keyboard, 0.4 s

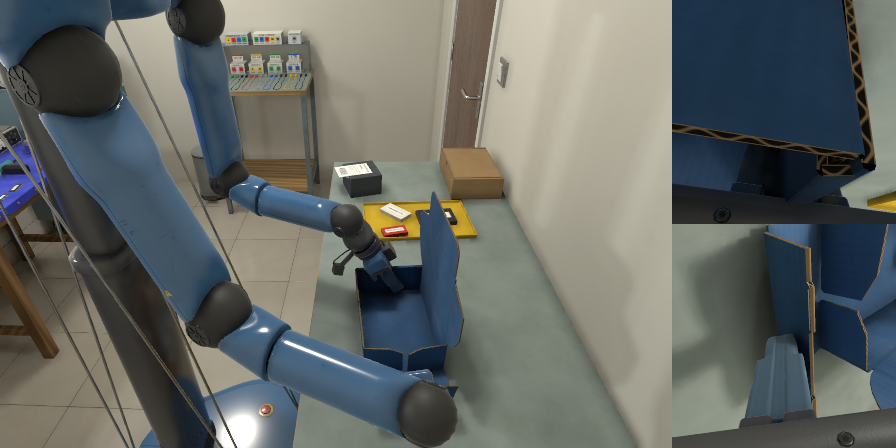R 116 675 466, 9 77 63, -11 -62 78, 0. L 123 720 819, 53 85 2, -4 0 100, 14. Base. Camera 745, -2 55 83, 100 3 0

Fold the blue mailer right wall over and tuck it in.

R> a1 r31 w56 i6 q1 l1 L> x2
